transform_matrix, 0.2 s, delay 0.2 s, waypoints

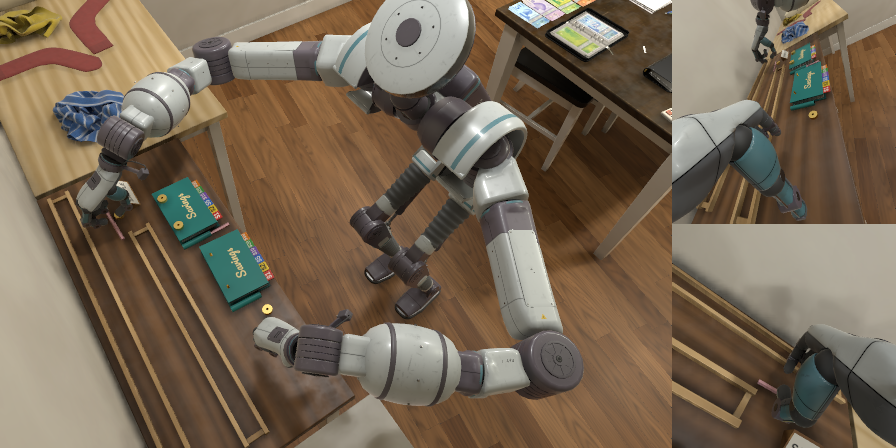R 870 -337 61, 0 0 -100, 100 -1 0, 12, tips 24 33 133, 26 78 135, 9 54 93. L 717 246 88, 0 1 -100, -37 93 0, 83, tips 21 14 152, 21 -124 154, 9 -54 93. Camera 874 633 1218, -34 -43 -83, -80 60 1
right matrix: 0.009 1.000 -0.005 0.870 1.000 -0.009 -0.004 -0.337 -0.004 -0.005 -1.000 0.061; gripper: 0.012; thumb: 0.024 0.033 0.133; index: 0.026 0.078 0.135; middle: 0.009 0.054 0.093
left matrix: -0.928 -0.372 0.004 0.717 -0.372 0.928 0.006 0.246 -0.006 0.004 -1.000 0.088; gripper: 0.083; thumb: 0.021 0.014 0.152; index: 0.021 -0.124 0.154; middle: 0.009 -0.054 0.093

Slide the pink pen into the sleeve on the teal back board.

right matrix: 0.007 1.000 -0.025 0.873 1.000 -0.007 -0.001 -0.335 -0.001 -0.025 -1.000 0.048; gripper: 0.010; thumb: 0.024 0.037 0.133; middle: 0.008 0.054 0.093
left matrix: -0.923 -0.384 0.010 0.717 -0.384 0.923 0.004 0.246 -0.011 0.000 -1.000 0.088; thumb: 0.021 0.013 0.152; index: 0.021 -0.129 0.153; middle: 0.009 -0.054 0.092
